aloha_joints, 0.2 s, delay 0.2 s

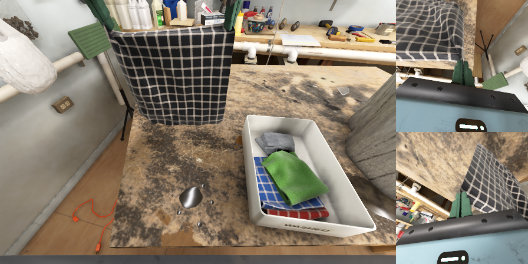R joints 146 11 -94 59 -85 90 -1, 642 -81 395, 45 0 -89, -67 67 -33, 2. L joints 140 30 -83 67 87 -96 -153, 646 231 394, 44 0 -90, 15 99 7, 2. Torso joints 424. Base. Head 0 47. Camera 184 0 482, 68 0 -73, 0 -100 0
[2.442, 0.520, -1.447, 1.169, 1.511, -1.668, -2.663, 0.02, 2.544, 0.195, -1.637, 1.023, -1.477, 1.564, -0.014, 0.02, 0.424, 0.000, 0.000, 0.000, 0.000, 0.821]

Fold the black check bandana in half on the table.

[2.379, 0.530, -1.456, 1.195, 1.458, -1.594, -2.655, 0.00, 2.486, 0.203, -1.661, 1.041, -1.523, 1.491, -0.004, 0.00, 0.424, 0.000, 0.000, 0.000, 0.000, 0.823]
